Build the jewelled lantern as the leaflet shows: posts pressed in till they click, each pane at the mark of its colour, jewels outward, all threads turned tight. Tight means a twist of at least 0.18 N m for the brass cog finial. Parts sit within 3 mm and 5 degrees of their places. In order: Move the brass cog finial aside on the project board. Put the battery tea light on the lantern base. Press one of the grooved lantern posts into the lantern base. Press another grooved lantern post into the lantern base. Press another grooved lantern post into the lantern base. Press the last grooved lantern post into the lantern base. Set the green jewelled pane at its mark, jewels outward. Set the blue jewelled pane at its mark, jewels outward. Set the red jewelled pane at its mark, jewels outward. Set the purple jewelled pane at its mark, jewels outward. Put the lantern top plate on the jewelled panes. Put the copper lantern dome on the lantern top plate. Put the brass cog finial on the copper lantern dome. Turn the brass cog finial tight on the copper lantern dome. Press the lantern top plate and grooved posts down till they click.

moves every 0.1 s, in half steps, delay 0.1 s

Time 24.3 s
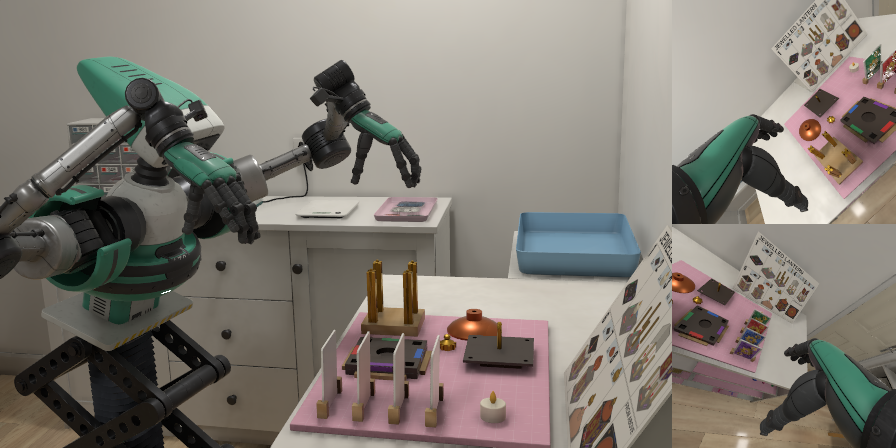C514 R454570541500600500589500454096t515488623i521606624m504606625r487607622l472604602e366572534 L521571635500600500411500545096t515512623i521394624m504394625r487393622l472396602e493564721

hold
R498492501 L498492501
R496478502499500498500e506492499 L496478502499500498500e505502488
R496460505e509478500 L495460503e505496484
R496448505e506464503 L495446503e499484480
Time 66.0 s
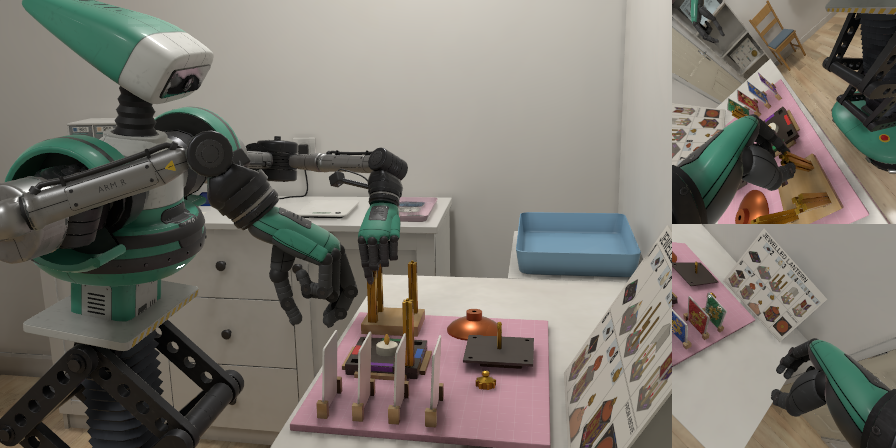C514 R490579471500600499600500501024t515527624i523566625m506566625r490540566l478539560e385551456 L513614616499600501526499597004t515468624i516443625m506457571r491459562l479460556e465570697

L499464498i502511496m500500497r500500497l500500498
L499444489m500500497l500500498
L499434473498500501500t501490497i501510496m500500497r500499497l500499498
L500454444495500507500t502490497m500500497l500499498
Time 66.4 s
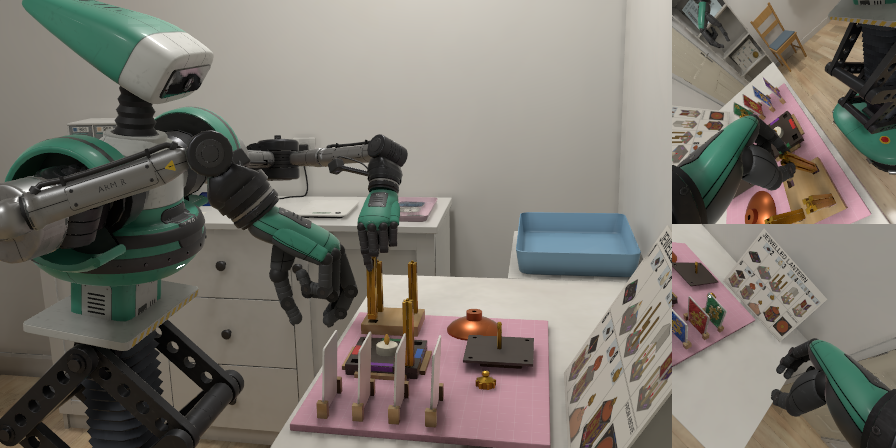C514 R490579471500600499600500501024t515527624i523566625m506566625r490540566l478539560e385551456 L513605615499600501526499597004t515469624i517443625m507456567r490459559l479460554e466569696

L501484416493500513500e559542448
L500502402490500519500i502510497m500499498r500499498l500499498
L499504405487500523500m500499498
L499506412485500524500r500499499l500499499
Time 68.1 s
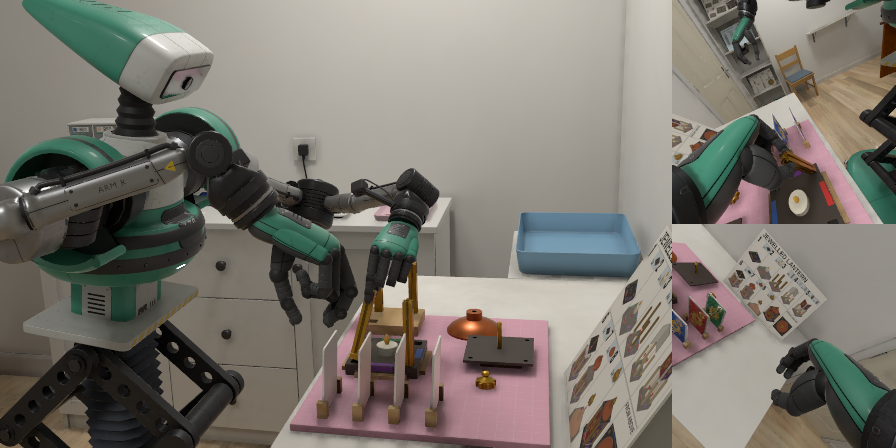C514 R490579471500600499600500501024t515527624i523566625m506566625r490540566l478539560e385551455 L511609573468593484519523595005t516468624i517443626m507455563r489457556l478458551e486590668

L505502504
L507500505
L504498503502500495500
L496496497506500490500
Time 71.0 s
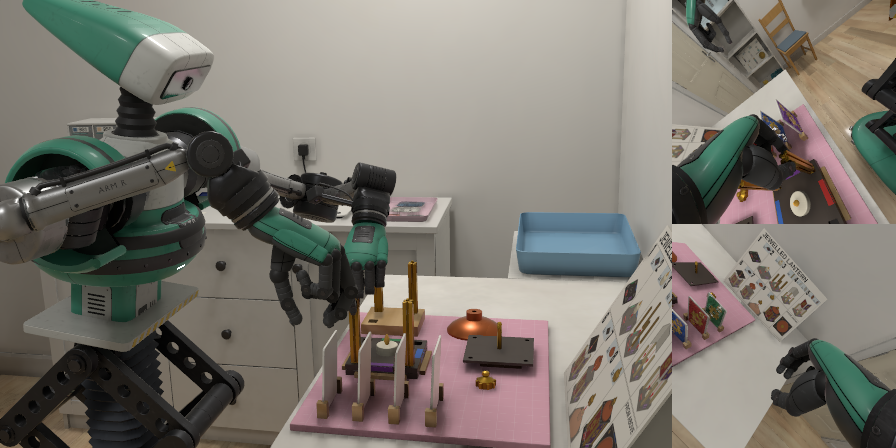C514 R490579471500600499600500501024t515527624i523566625m506566625r490540566l478539560e385551455 L504611569497600500521501598002t516467624i516444625m507455563r490457556l478458551e488586668

hold
L500502500t503470487i506530484
Lt501488497i502512496
L501500502t500501500i500499500
Lt500501500i500499500
L502498499t500501500i500499500
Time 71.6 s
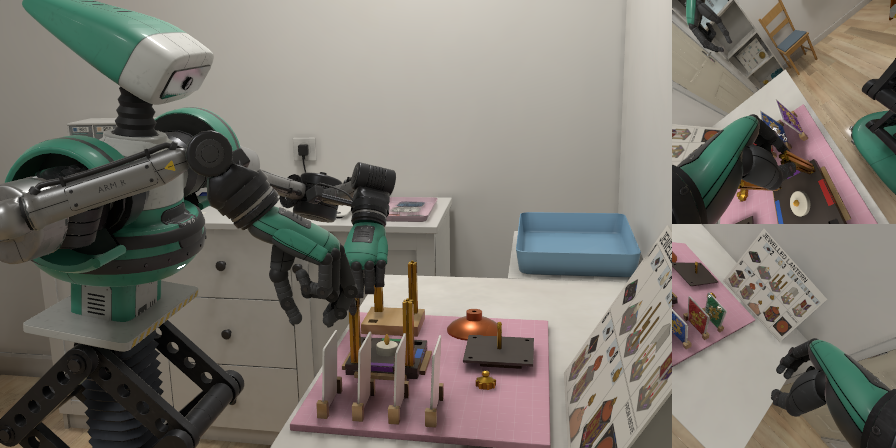C514 R490579471500600499600500501024t515527624i523566625m506566625r490540566l478539560e385551455 L504611569497600500521501598004t516468624i516443626m507455563r490457556l478458551e488586668

L502494499t500502500i500499500
L500484500t500504499i499495499m500500501r500501501l500500501
L502470504t500510500i499487499m500500502r500502503l500502504
L513458525t499508500m500501507r500503505l500501503
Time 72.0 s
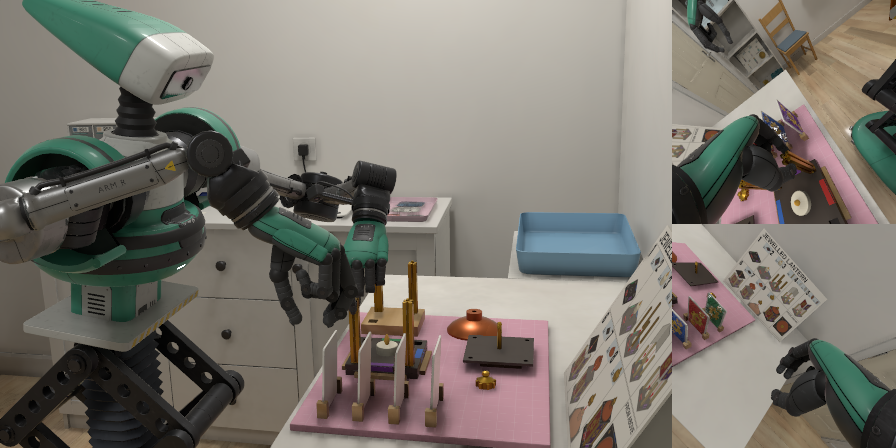C514 R490579471500600499600500501024t515527624i523566625m506566625r490540566l478539560e385551455 L504610569497600500521500598008t516471624i516440626m507455563r490457556l478458551e488585668

L526452549500502500500t499503501i499493500m500501505r500502506l501501504
L539466574502502499500i500499500m500500506r500500504
L547482588502502499500m499500505r500499504l501502504
L551494595502502499500r500500502
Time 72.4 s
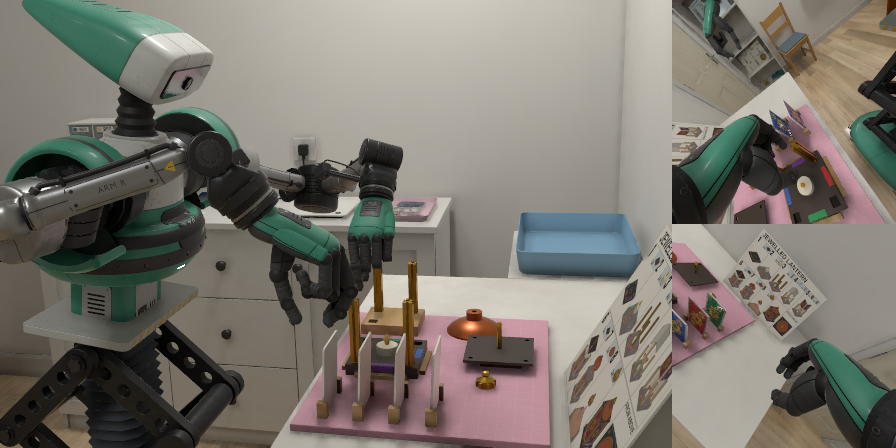C514 R490579471500600499600500501024t515527624i523566625m506566625r490540566l478539560e385551455 L509602578497600500522500598020t515477624i515429625m507456569r490460563l478460555e487581673

L552496597r500500502l501501503
L551498595502502499500m500500501
L551496595502504499500r500500501l500500501
L551496595e477476530
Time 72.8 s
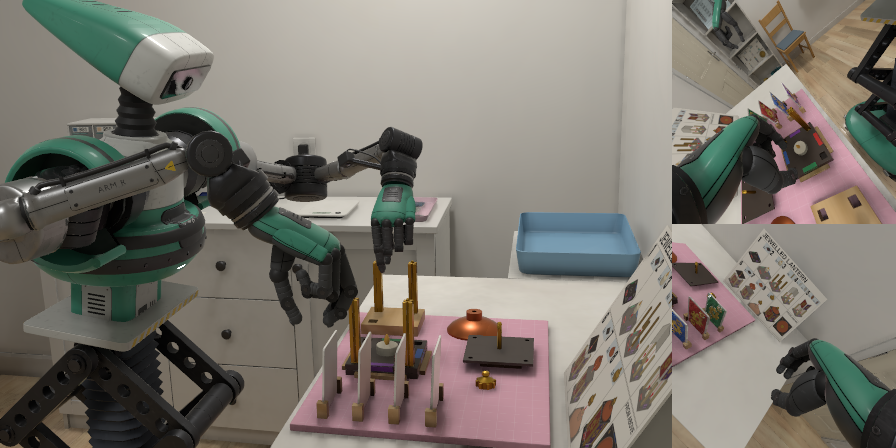C514 R490579471500600499600500501024t515527624i523566625m506566625r490540566l478539560e385551456 L520601598498600501523500597019t515477625i515429625m506457573r490459565l479461559e481577683

L551498595502502499500
L550504594
L545514585502502499500
L532524560
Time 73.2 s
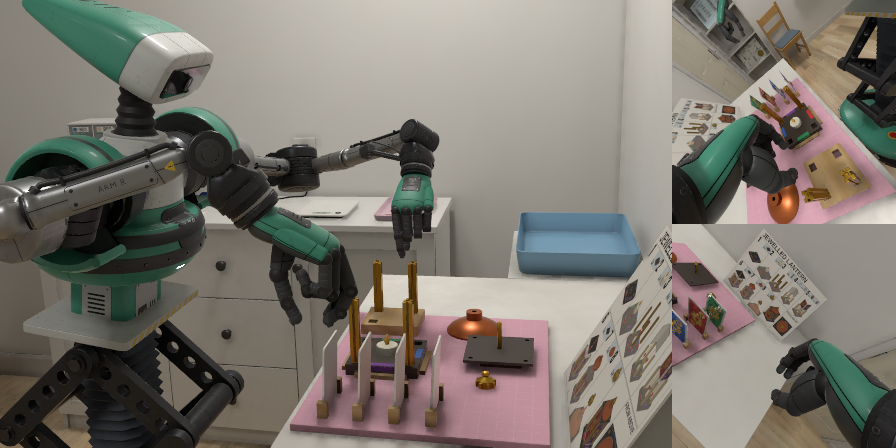C514 R490579471500600499600500501024t515527624i523566625m506566625r490540566l478539560e385551455 L530600617499600501525499597019t515477625i515429625m506457574r490459566l478461559e477573688

L516532534502500499500
L505524513
hold
hold
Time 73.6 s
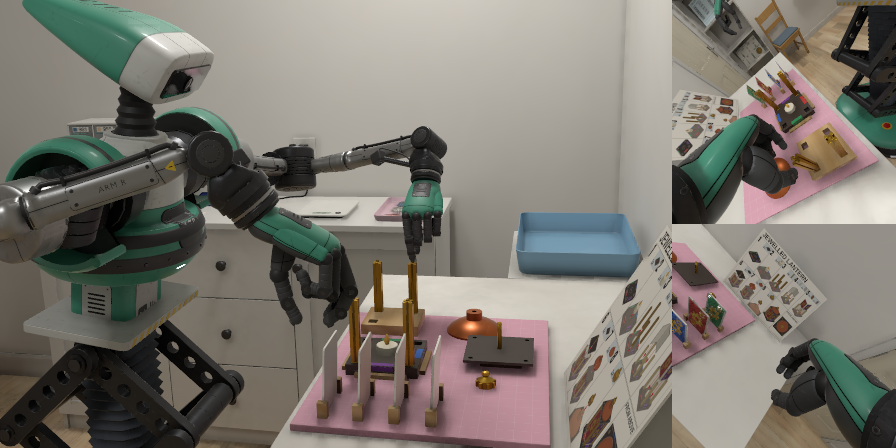C514 R490579471500600499600500501024t515527624i523566625m506566625r490540566l478539560e385551456 L535606626499600501525499597019t515477625i515429625m506457574r490459566l478461559e475573689

hold
L497512499t500494499i500504500
L495526498499502498500
L495534498t500495500i500504500
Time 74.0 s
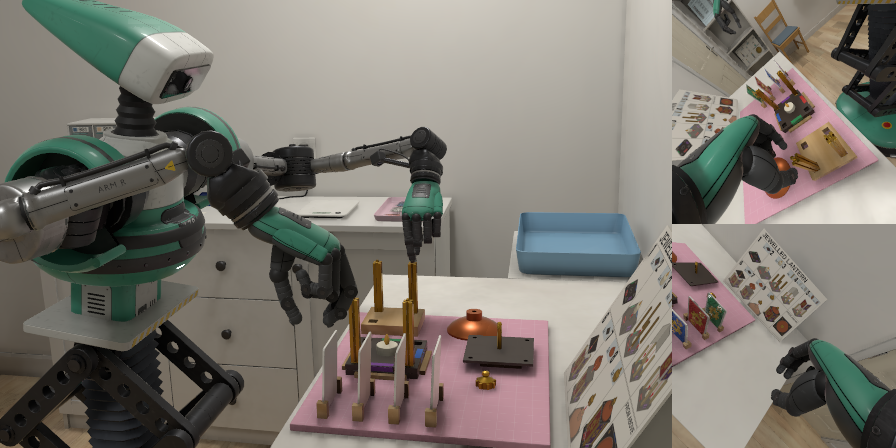C514 R490579471500600499600500501024t515527624i523566625m506566625r490540566l478539560e385551456 L535606626499600502525499597017t515476625i515430625m506457574r490459566l478461559e475574689

L497532499t500497500i500504500
L500522500t500497500i500504500
L500512500t500497500i500504500
L500504500t500497500i500504500
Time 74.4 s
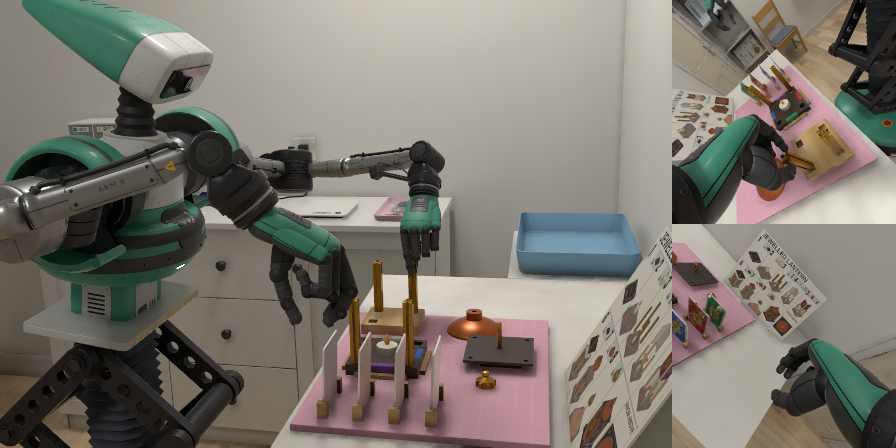C514 R490579471500600499600500501024t515527624i523566625m506566625r490540566l478539560e385551456 L534613626500600501526499597009t515470624i515435625m506457574r490459566l478461559e474575690

Lt500497500i500504500
Lt500496500i500505500
Li501505500
Lt500497499i500503499
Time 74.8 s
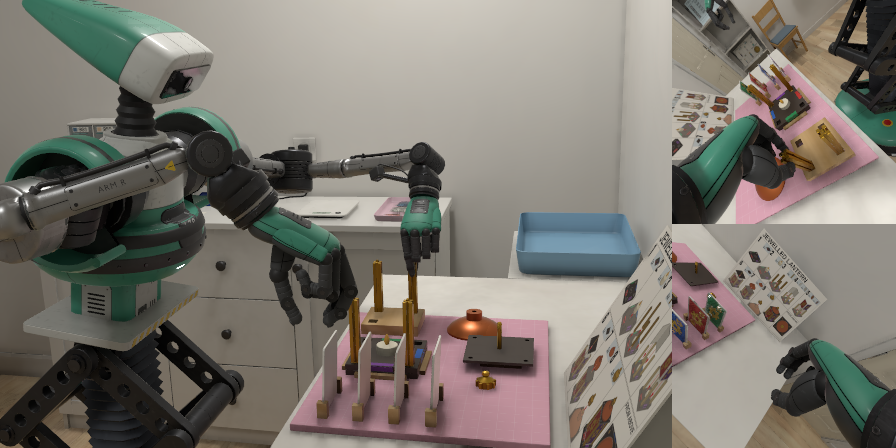C514 R490579471500600499600500501024t515527624i523566625m506566625r490540566l478539560e385551456 L534613626500600501526499597005t515467624i515438626m506457574r490459566l478461559e474575690

Lt500493497i501507497m500500498r500500498l501499498
Lt501488496i502512496m500500497r500500497
Lt501488496i502511496l501499497
L500496500m500500497r500500497
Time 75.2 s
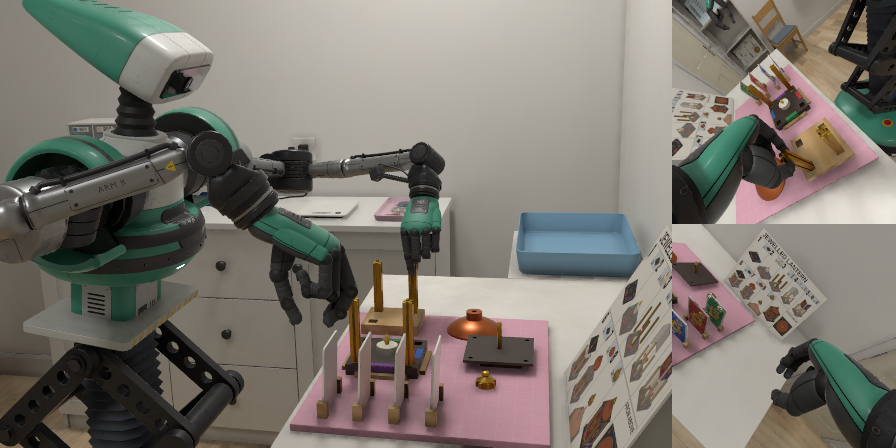C514 R490579471500600499600500501024t515527624i523566625m506566625r490540566l478539560e385551456 L534613626500600501526499597003t515466624i516440625m506456572r490459564l479460558e474575690

L500480500t501489497m500500497r500500497l500500498
L501460497t501490497i501509497m500500497l500500498
L505442479498500501500m500500497r500500497l500500498
L509436457497500504500m500500497l500499498
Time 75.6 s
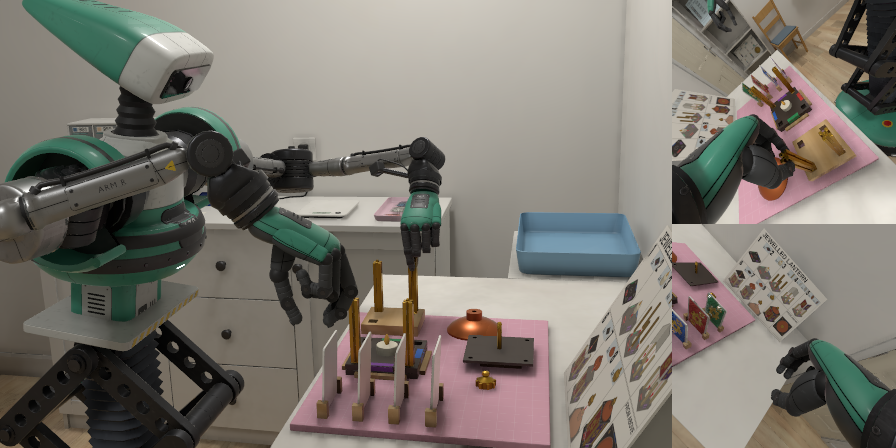C514 R490579471500600499600500501024t515527624i523566625m506566625r490540566l478539560e385551456 L534609626500600501526499597003t515466624i516440625m506456569r490459561l479460555e474574690

L515458431493500513500i501508497m500500497r500499497l500499498e550508453
L520488415489500522500
L522506409485500526500m500500497r500499498l500499498
L519510413485500526500t501491498m500499498r500499498
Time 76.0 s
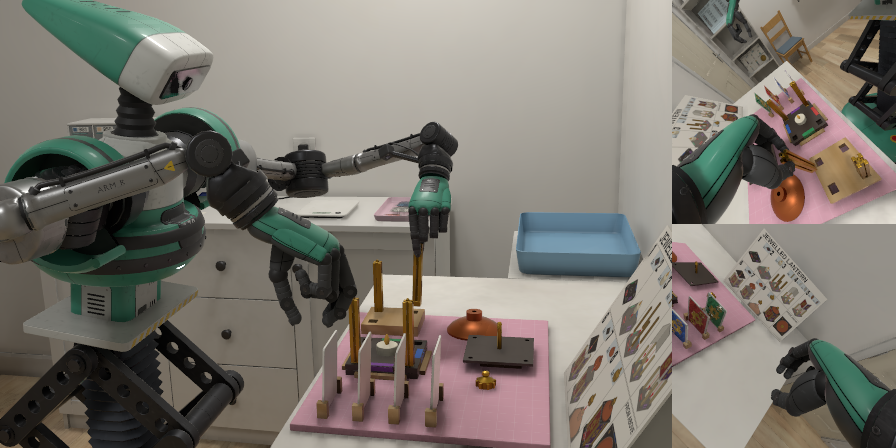C514 R489579471500600499600500501024t515527624i523566625m506566625r490540566l478539560e385552455 L537601613491600497526506596003t515466624i516440625m506456565r490459558l478459553e484576680

L515518417485500524500m500499498
L510526420486500521500i501509498r500499499
L502528440490498515500
L498526462495498507500
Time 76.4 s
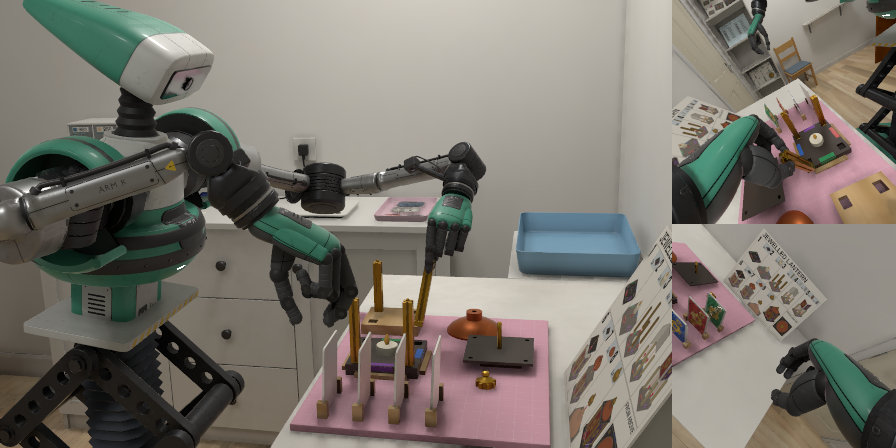C514 R490579471500600499600500501024t515527624i523566625m506566625r490540566l478539560e385552455 L539605595473595486524520595003t515466624i516440625m506455563r490458556l478458551e492581665

L496516484
hold
hold
hold
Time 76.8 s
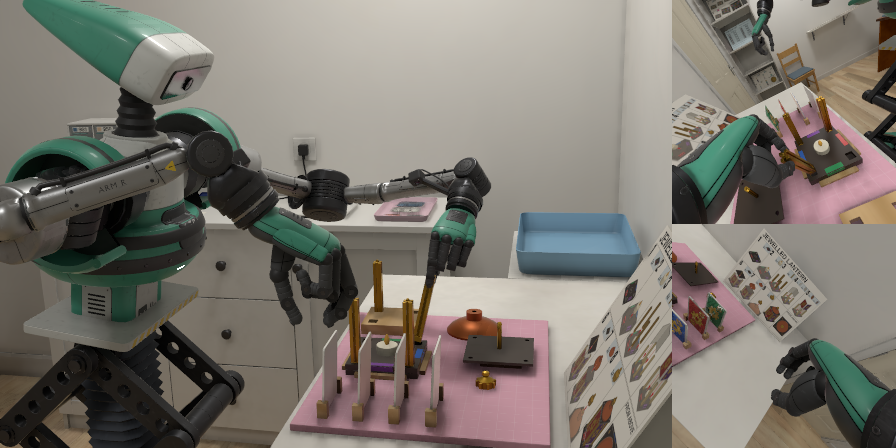C514 R490579471500600499600500501024t515527624i523566625m506566625r490540566l478539560e385552455 L539608590470594484522523595003t515466624i515440625m506455563r490458556l478458551e492584662

L505506504496502505500
L506510506493502508500
L505510504
L504506503
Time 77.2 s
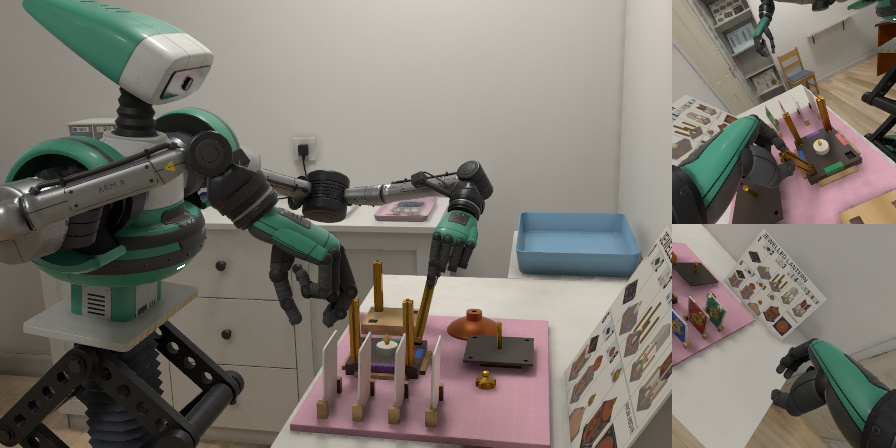C514 R490579471500600499600500501024t515527624i523566625m506566625r490540566l478539560e385552455 L539609590467593482522526594003t515466624i515440625m506455563r490458556l478458551e493584661

L506502503
L507500505
L504498503504500495500
L495496498506500490500
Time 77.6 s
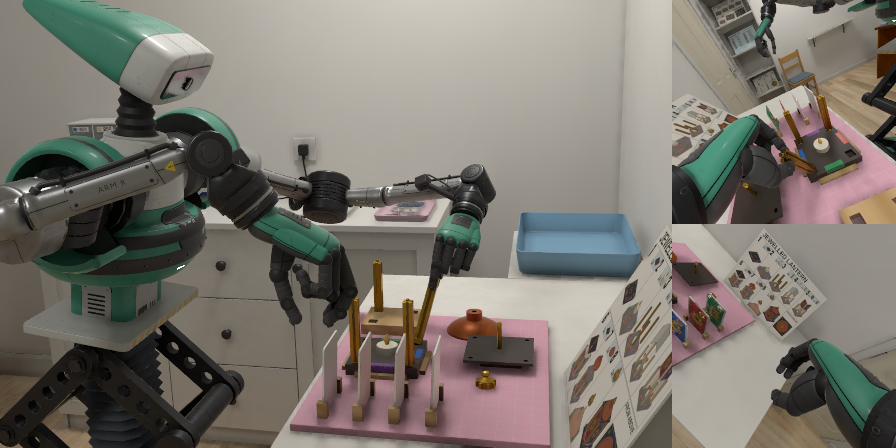C514 R490579471500600499600500501024t515527624i523566625m506566625r490540566l478539560e385552455 L540610591467592481522527594003t515466624i515440625m506455563r490458556l478458551e493584660

L485494492509500484500
L477494487512500480500
L474496485513500477500
L471498484515500476500e489488526
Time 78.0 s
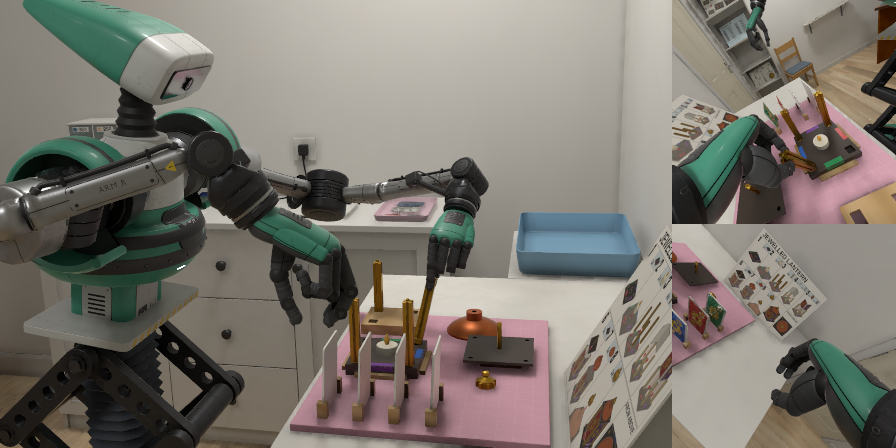C514 R490579471500600499600500501024t515527624i523566625m506566625r490540566l478539560e385552455 L538610590477596488525518595003t515466624i516440625m506455563r490458556l478458551e492584663

L471500484515500476500
L471502484513502477500
L479506491
L490504494503500496500
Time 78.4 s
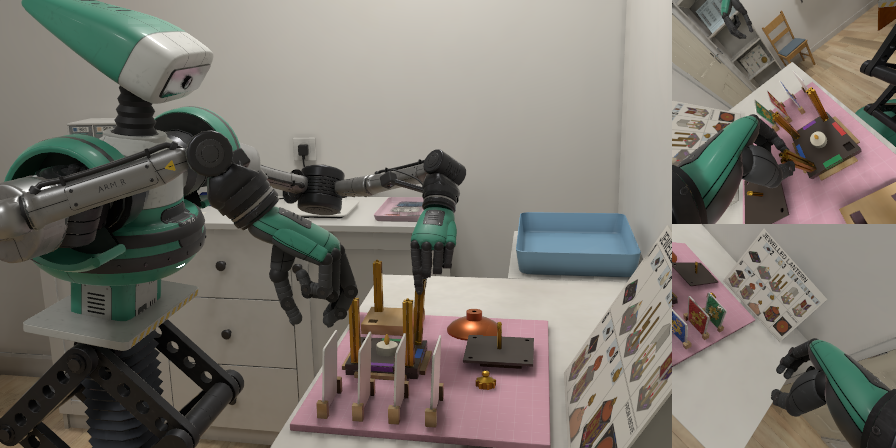C514 R490579471500600499600500501024t515527624i523566625m506566625r490540566l478539560e385551455 L533610587493600498527504596003t515466624i515440625m506455563r490458556l478458551e490582668

hold
hold
hold
Lt502488496i502513496m500500501
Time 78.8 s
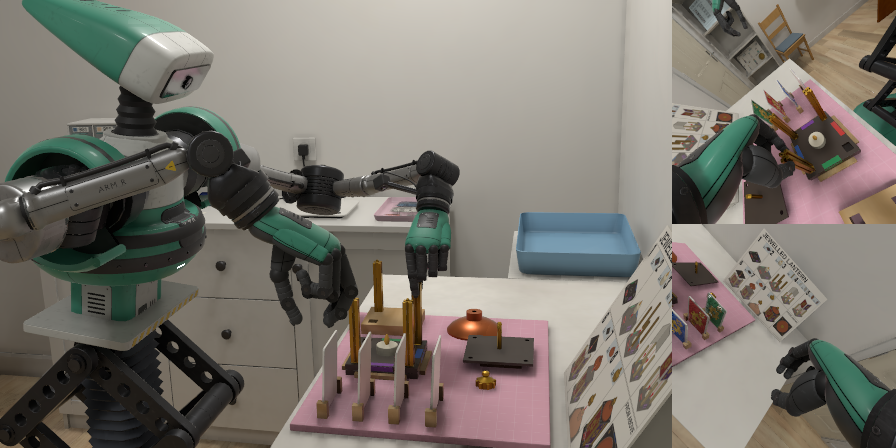C514 R490579471500600499600500501024t515527624i523566625m506566625r490540566l478539560e385551456 L532611586495600499527502596003t515466624i515440625m506455563r490458556l478458551e489582669

L500504500t503476490i504524489m500500502r500500501l501500501
L500510500t505465482i507534481
L498512501t505465482i506535480m500499500
L498516501t503464482i503535480m500500499r499499499l500500499
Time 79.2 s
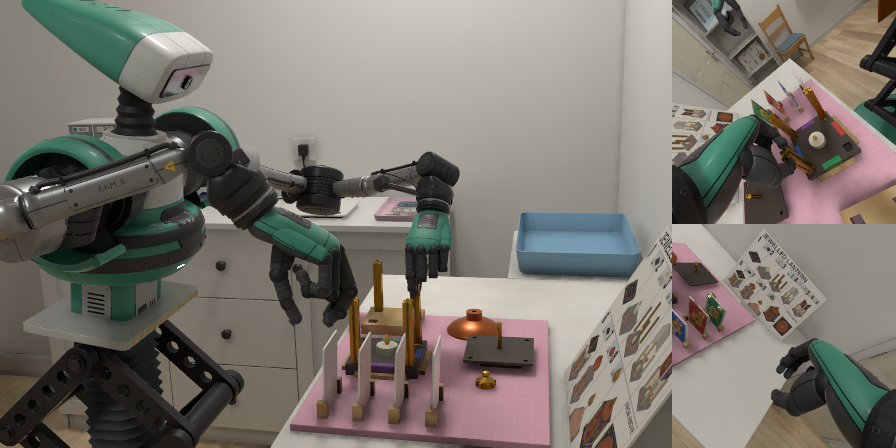C514 R490579471500600499600500501024t515527624i523566625m506566625r490540566l478539560e385551456 L532611586495600499527503596001t517464624i518441625m506455564r490458557l479458552e489582669

L501520502t504465482
L501524502m500500499
L501528502
L500532500
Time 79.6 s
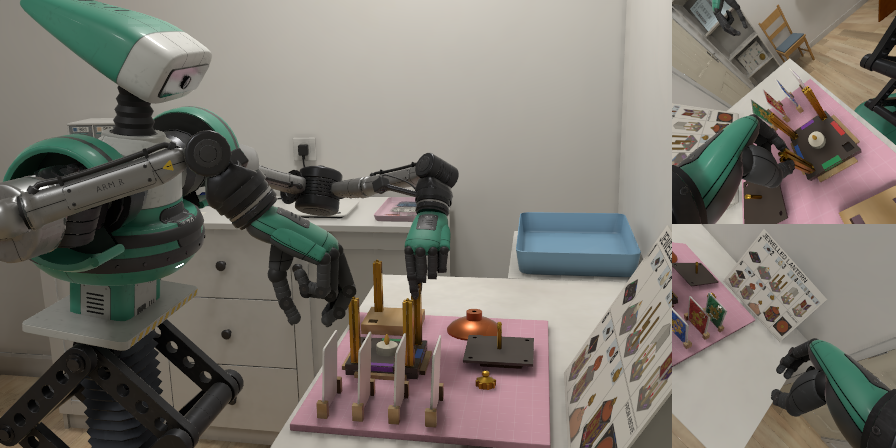C514 R489579471500600499600500501024t515527624i523566625m506566625r490540566l478539560e385551456 L532612586496600498527503596001t516464624i516441625m506455563r490457556l478458551e489583669

L502500499501500502500
hold
L502504499
hold
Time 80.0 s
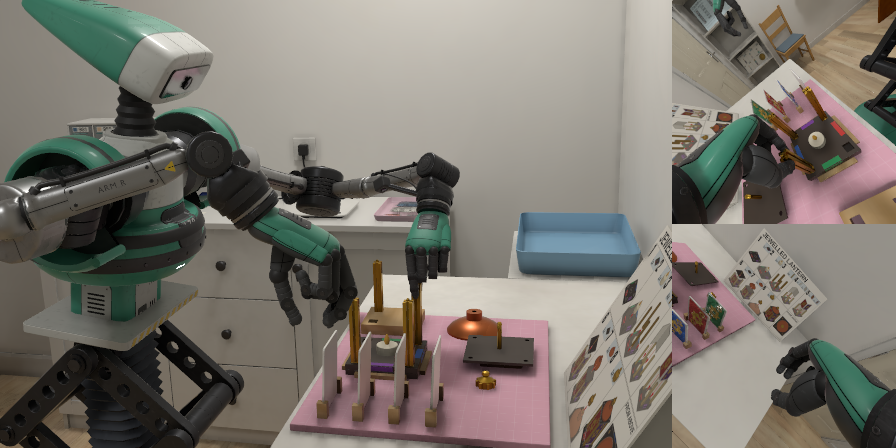C514 R490579471500600499600500501024t515527624i523566625m506566625r490540566l478539560e385551456 L532611586495600498527503596001t516465624i516441625m506455563r490457556l478458551e489583668

hold
hold
L500502500t502477491i504523490
Lt500496499i500504499
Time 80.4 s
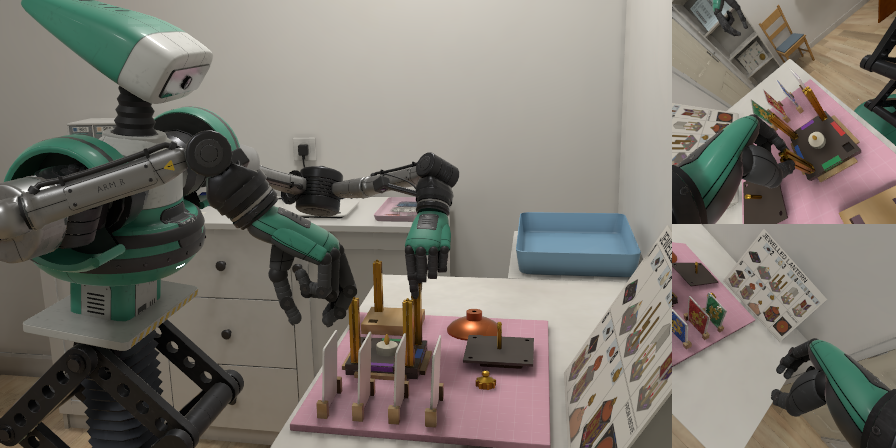C514 R490579471500600499600500501024t515527624i523566625m506566625r490540566l478539560e385551455 L532611586495600498527503596001t516465624i516441625m506455563r490457556l478458551e489583669

L500500500t500501500i500499500
Lt501501500i501499500
L500498500t501501500i501498500
L500496500t500502500i500498500
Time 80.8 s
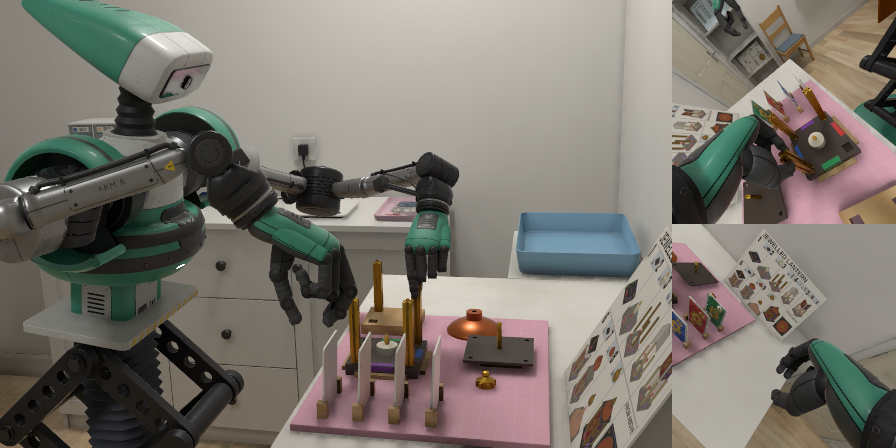C514 R490579471500600499600500501024t515527624i523566625m506566625r490540566l478539560e385551455 L532611586495600498527503596005t515467624i516439625m506455563r490457556l478458551e489583669

L500482500t500508500i499493500m500501503r500502502l500501502
L498466505t500511500i499491500m500500504r500502504l500501503
L489454531502500499500t500508500i499494500m500501508r500502507l501503504
L479454563503500496500m500501507l501501505
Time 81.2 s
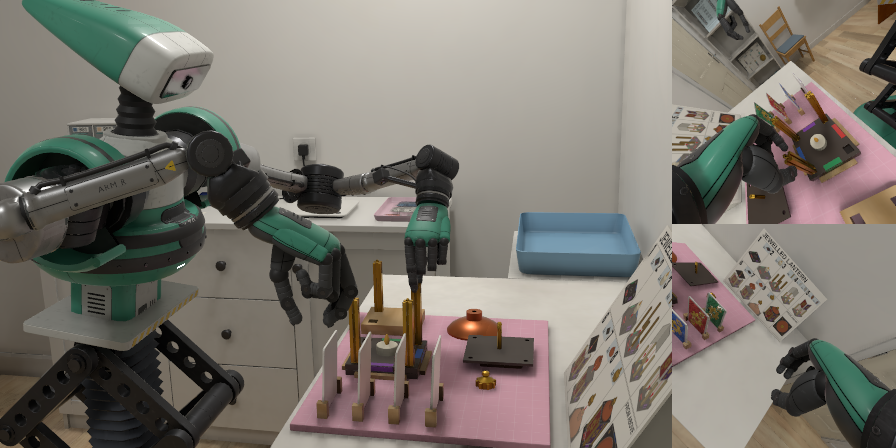C514 R490579471500600499600500501024t515527624i523566625m506566625r490540566l478539560e385551455 L532607587495600498527503596017t515475624i515431625m506455566r490459559l478459553e490582669

L471466590m500501506r500500503
L465482605501498497500r500500502l500500503
L463492610504498498500m500500502r500500502
L463496610504500498500t500499500l500500502e423450582
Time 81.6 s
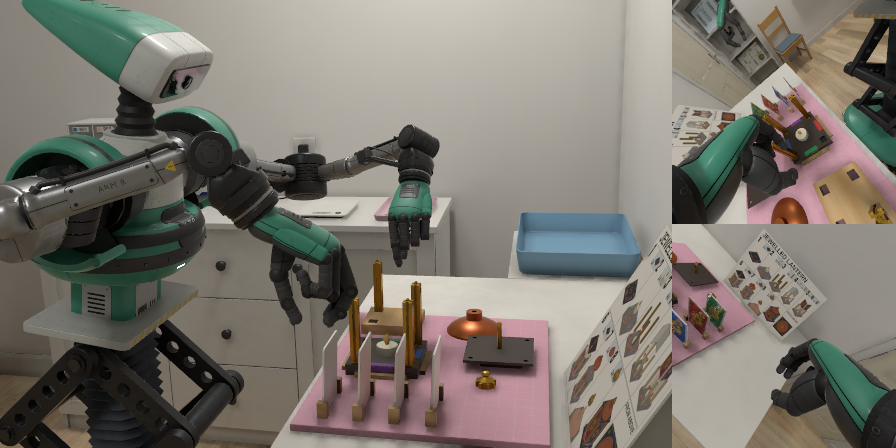C514 R490579471500600499600500501024t515527624i523566625m506566625r490540566l478539560e385551456 L526601606498600499526501597019t515477624i515430625m507457573r490459564l478461558e481577682

L465502609502500499500m500500501r500500502
L466510602502498499500
L474524575
L487532543
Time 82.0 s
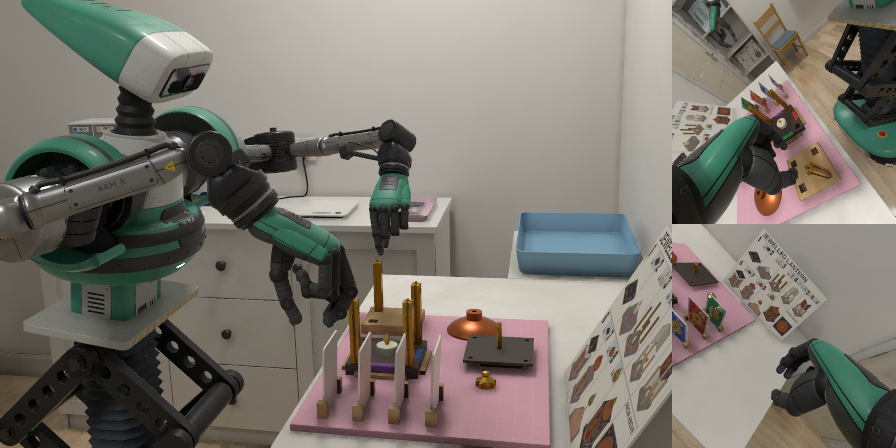C514 R490579471500600499600500501024t515527624i523566625m506566625r490540566l478539560e385551456 L519602627500600501525499597018t515477624i515430625m507457574r490459566l478461559e465565698

L496524518
hold
hold
hold
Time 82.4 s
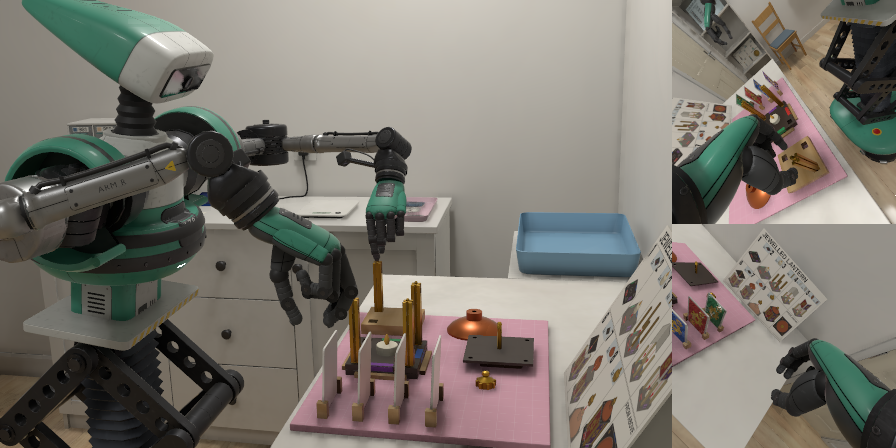C514 R490579471500600499600500501024t515527624i523566625m506566625r490540566l478539560e385551456 L518606631499600501525499597018t515477624i515430625m507457574r490459566l478461559e460561701

L496512500t500498500i500503500
L495526498500502500500t500496500i500505500
L496536500i500505500
L498536501t499496500i500505500
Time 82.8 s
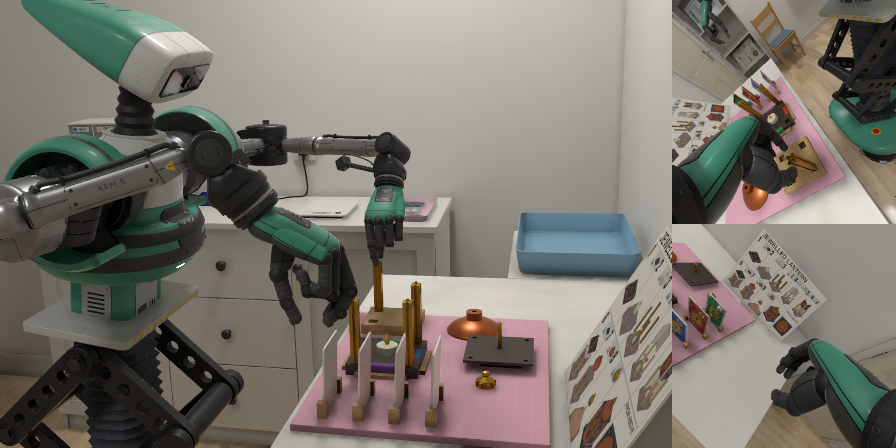C514 R490579471500600499600500501024t515527624i523566625m506566625r490540566l478539560e385551456 L517609631499600501526499597014t516474624i515433626m507457574r490459566l478461559e460561701

L500522500t499497500i500505500
L500508500t500497500i501505500
Lt500496500i500506500
Li500506500
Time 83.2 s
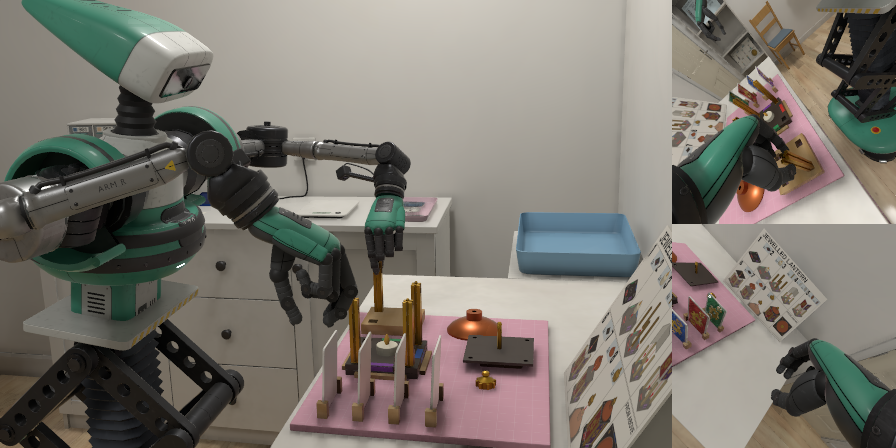C514 R490579471500600499600500501024t515527624i523566625m506566625r490540566l478539560e385551456 L517613631499600501526499597007t515470624i516439626m507457574r490459566l478461559e460561701

Lt500496500i500506500
R500500500 Lt501498499i501504498
Lt501492498i502508497m500500498r500500498l501500499
Lt501487496i502512495m500500497r500500497l501500497
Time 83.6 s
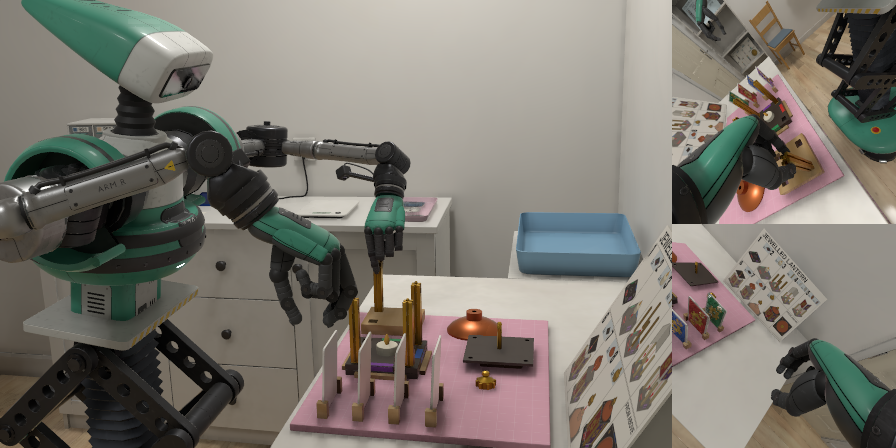C514 R490579471500600499600500501024t515527624i523566625m506566625r490540566l478539560e385551456 L517613631499600501526499597005t515470624i516442626m507457574r490459566l478461559e460561701

Lm500500497
Lt501487496i502512496m500500497r500500497
L499496498i502512496m500500497r500500497l501500498
L499480498t502489497i502511496m500500497l501499498
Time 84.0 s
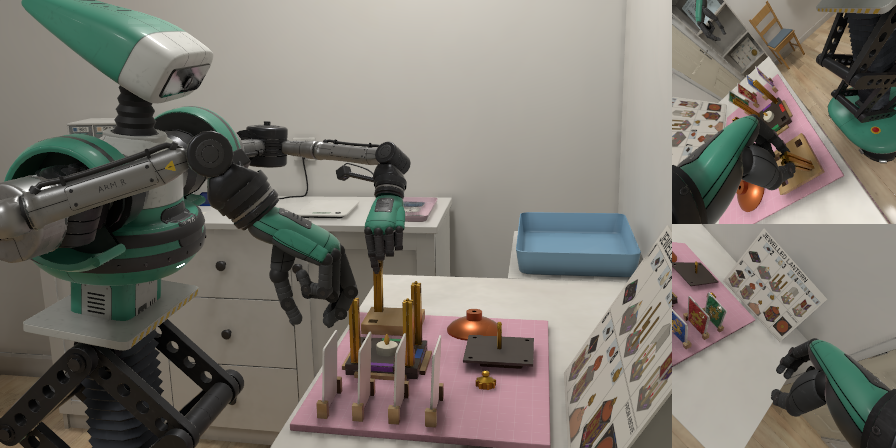C514 R490579471500600499600500501024t515527624i523566625m506566625r490540566l478539560e385551456 L517613631499600501526499597003t515468624i516442625m507457570r490460562l479460556e460561701

L500460496m500500497r500500497l500499498
L501442481t501490497m500500497l500500498
L502438461497500504500m500500497r500499497l500500498
L504460435493500513500i501510497m500500497l500499498
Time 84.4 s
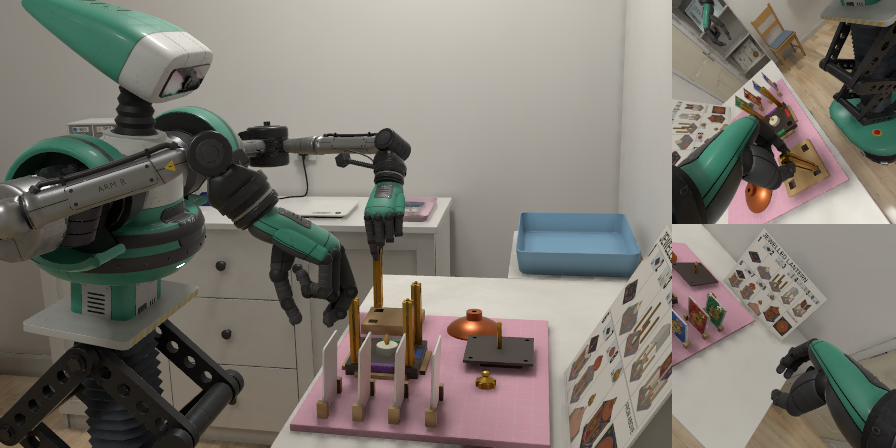C514 R490579471500600499600500501024t515527624i523566625m506566625r490540566l478539560e385551456 L517604628499600501526499597004t515468624i516443625m507456566r490460559l479460554e460561700

L505488416489500522500
L507506410486500525500m500499498r500499498l500499498
L507510415485500526500e555550446
L502516418485500526500e545542449
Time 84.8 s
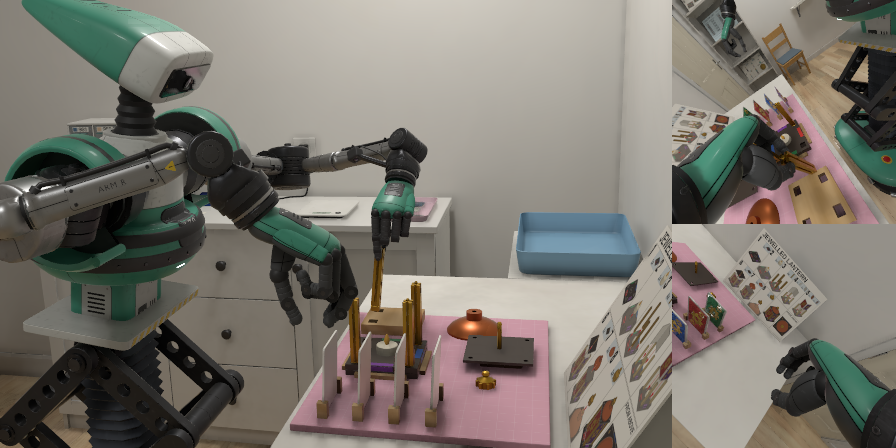C514 R490579471500600499600500501024t515527624i523566625m506566625r490540566l478539560e385551456 L518602611484599493525511596004t515468624i516442626m507456564r490458557l478459551e472573692

L498524424487498523500r500499499e535538454
L497530443491498514500
L495528464495500507500
L496516484
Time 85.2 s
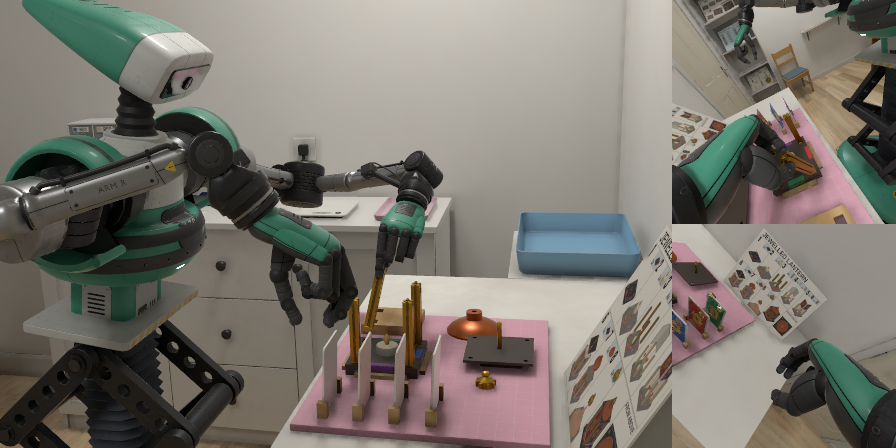C514 R490579471500600499600500501024t515527624i523566625m506566625r490540566l478539560e385551456 L517607597471595486523521595004t515468624i516442626m507455563r490457556l478458551e480581682

hold
L500500500499498498500
hold
hold
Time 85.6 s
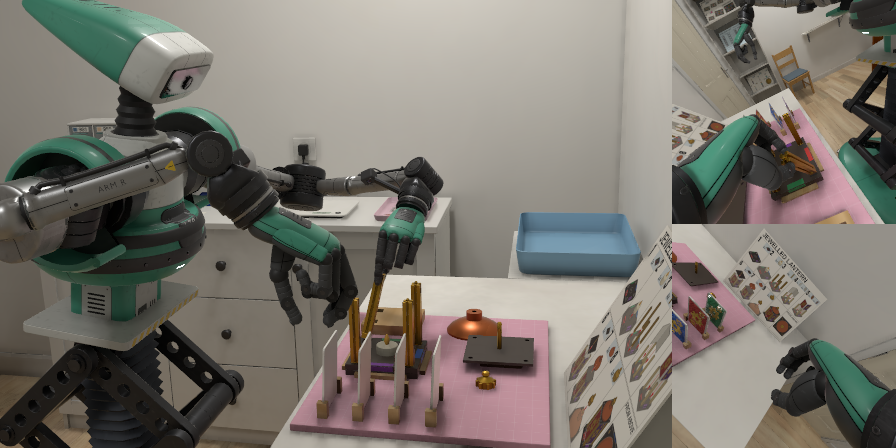C514 R490579471500600499600500501024t515527624i523566625m506566625r490540566l478539560e385551456 L516608595470594485522522595004t515468624i516442626m507455563r490457556l478458551e480583681

L501502502499496503500
L504506503498494505500
L504508503
L503506501499498503500
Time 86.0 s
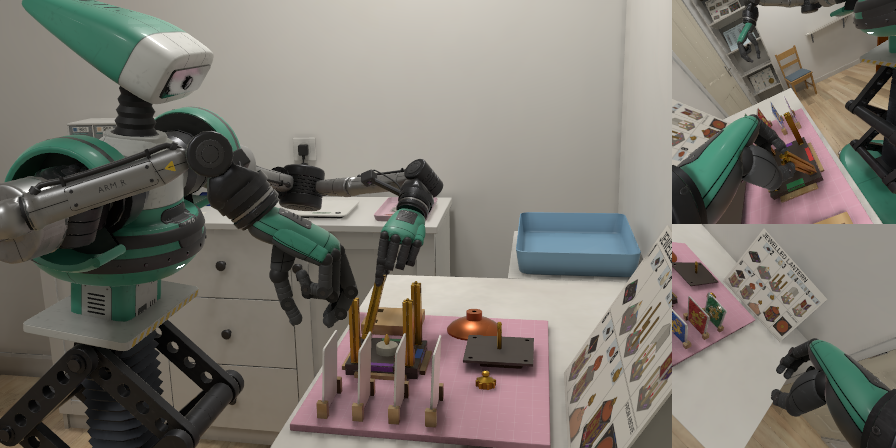C514 R490579471500600499600500501024t515527624i523566625m506566625r490540566l478539560e385551455 L517609596469593483519523595004t515468624i516442626m507455563r490457556l478458551e479583681

L504502503
L506500503500500500500
L504496503503500494500
L496496497506500490500
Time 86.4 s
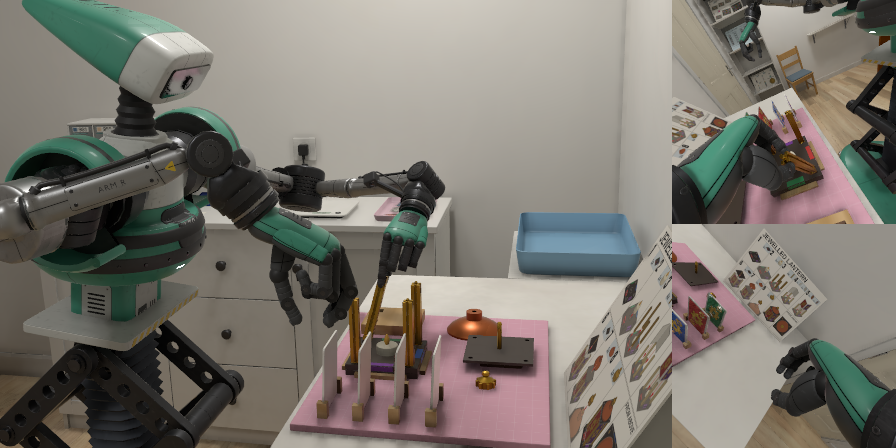C514 R490579471500600499600500501024t515527624i523566625m506566625r490540566l478539560e385551456 L518610596468593483519524595004t515468624i516442626m507455563r490457556l478458551e479583681

L485494492509500484500
L477496487512500480500t502491498
L473496483513500477500
L470498482514500475500
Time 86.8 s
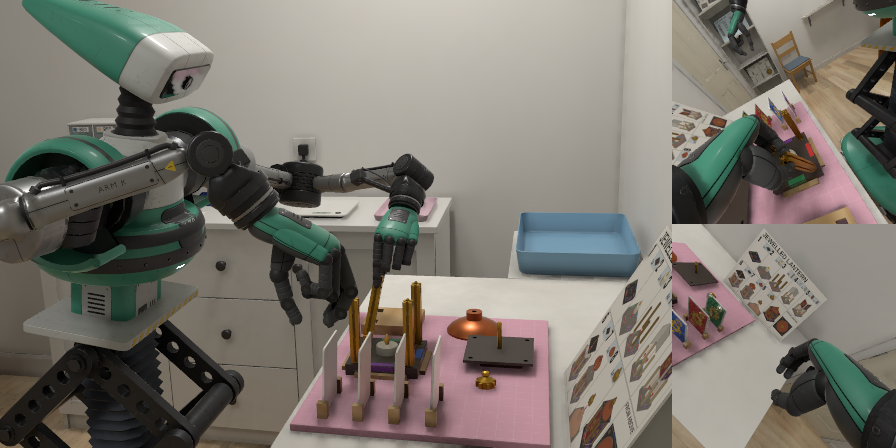C514 R490579471500600499600500501024t515527624i523566625m506566625r490540566l478539560e385551456 L515609595480597490521514597004t515468624i516443626m507455563r490457556l478458551e479581683

L470500482514502475500
L471504484514502479500
L480504488509500486500
L490504494
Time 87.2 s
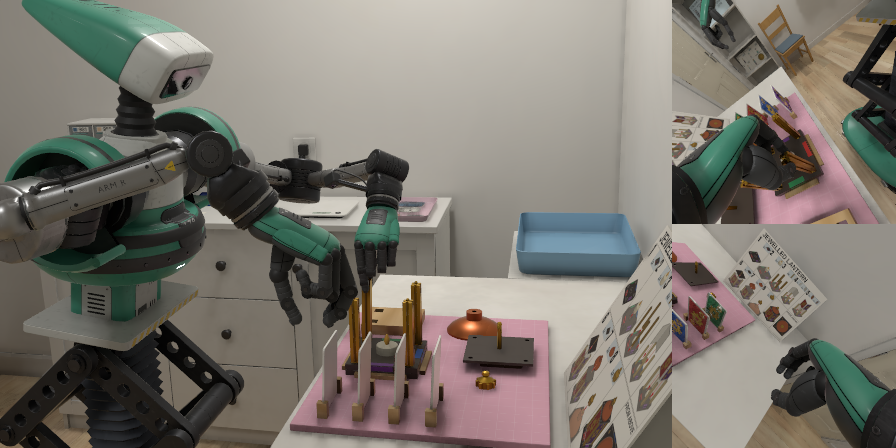C514 R490579471500600499600500501024t515527624i523566625m506566625r490540566l478539560e385551456 L510610591496600500523501597004t516469624i516443626m507455563r490457556l478458551e478579684

hold
hold
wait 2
L498502501t502480493i503518492m500500501r500500501l500500501
L498506501t504468486i506530484
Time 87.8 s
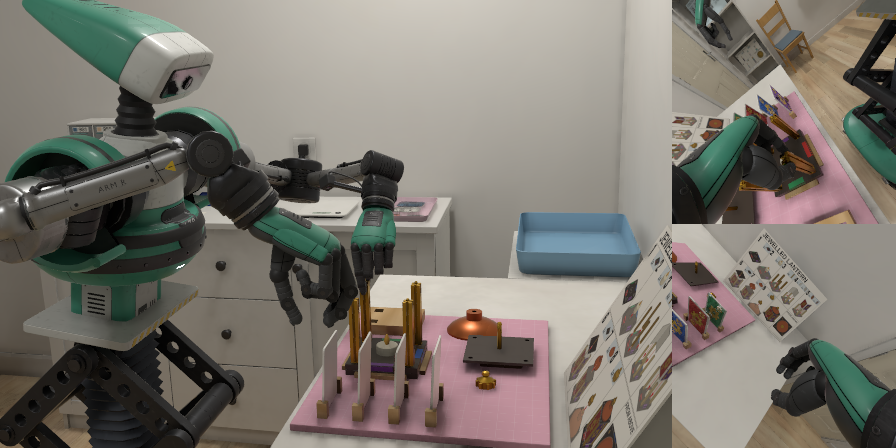C514 R490579471500600499600500501024t515527624i523566625m506566625r490540566l478539560e385551456 L509610591498600500522500597004t516469624i516443626m507455563r490457556l478458551e478579684

L500510500t505463481i508535479
L500514500t505463481i508535479m500500499
L500516500t505464482r499500499
L499520503l501500499
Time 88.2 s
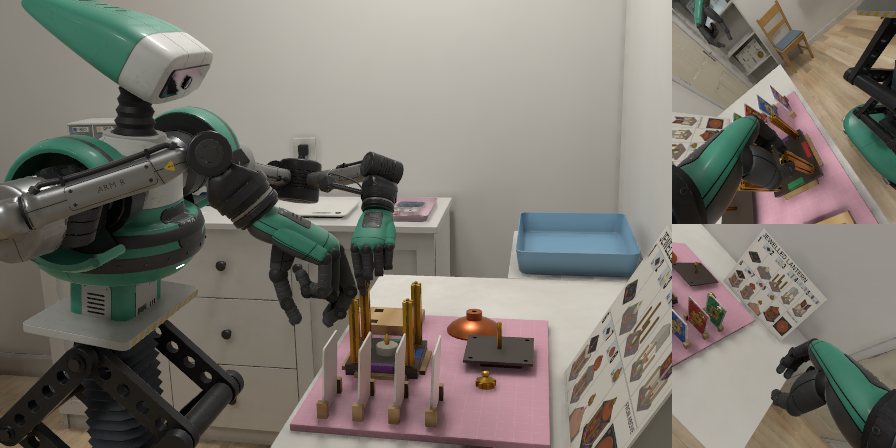C514 R489579471500600499600500501024t515527624i523566625m506566625r490540566l478539560e385551456 L509611591498600500522501597002t516467623i516443625m507455564r490457557l478458552e478580684

L501526502501500502500
L499528503
L501500502500500500500
L501500502501500502500
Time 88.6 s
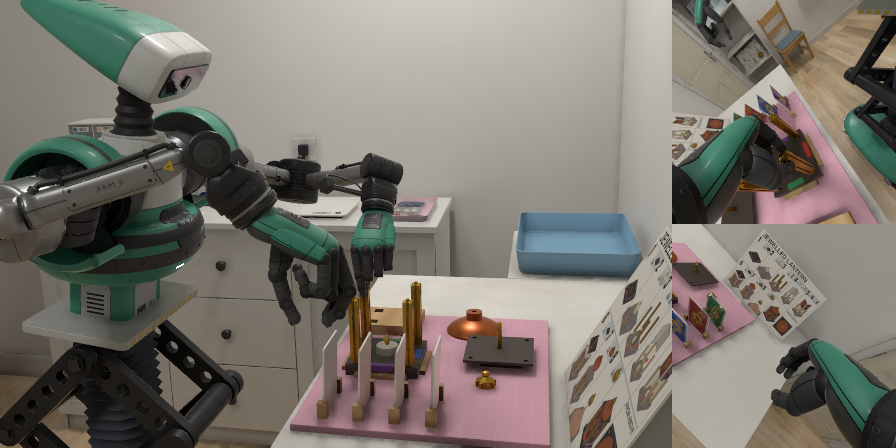C514 R489579471500600499600500501024t515527624i523566625m506566625r490540566l478539560e385551456 L509611591498600499522501597002t515467623i516444625m507455563r489458556l478458551e478580685

hold
hold
hold
hold
